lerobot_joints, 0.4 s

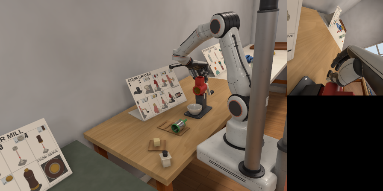R joints 14 17 104 -77 80 59, 523 -295 983, -35 -20 -92, 25 -96 11, 19, tips 21 46 176, 33 87 178, 8 86 178, -14 58 85, -31 57 77. Torso joints 478. Base. Camera -344 794 1480, 77 -52 -37, -59 -80 -11
{"j1.pos": 13.5, "j2.pos": 17.1, "j3.pos": 104.1, "j4.pos": -76.6, "j5.pos": 79.6, "j6.pos": 58.6, "grip.pos": 14, "thumb_x.pos": 21.5, "thumb_y.pos": 46.4, "thumb_z.pos": 175.9, "index_x.pos": 32.9, "index_y.pos": 86.7, "index_z.pos": 177.7, "middle_x.pos": 8.5, "middle_y.pos": 85.9, "middle_z.pos": 177.5, "ring_x.pos": -13.8, "ring_y.pos": 58.1, "ring_z.pos": 85.0, "little_x.pos": -31.0, "little_y.pos": 57.1, "little_z.pos": 76.7, "t1.pos": 478.5, "forward.pos": 0.0, "left.pos": 0.0, "turn_left.pos": 0.0}

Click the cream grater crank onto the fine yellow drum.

{"j1.pos": 12.8, "j2.pos": 16.8, "j3.pos": 102.3, "j4.pos": -76.6, "j5.pos": 81.8, "j6.pos": 56.3, "grip.pos": 31, "thumb_x.pos": 21.5, "thumb_y.pos": 28.5, "thumb_z.pos": 176.5, "index_x.pos": 33.2, "index_y.pos": 97.7, "index_z.pos": 177.9, "middle_x.pos": 8.8, "middle_y.pos": 97.8, "middle_z.pos": 177.8, "ring_x.pos": -13.8, "ring_y.pos": 57.7, "ring_z.pos": 89.4, "little_x.pos": -29.8, "little_y.pos": 55.5, "little_z.pos": 84.2, "t1.pos": 478.5, "forward.pos": -0.1, "left.pos": 0.2, "turn_left.pos": 0.0}
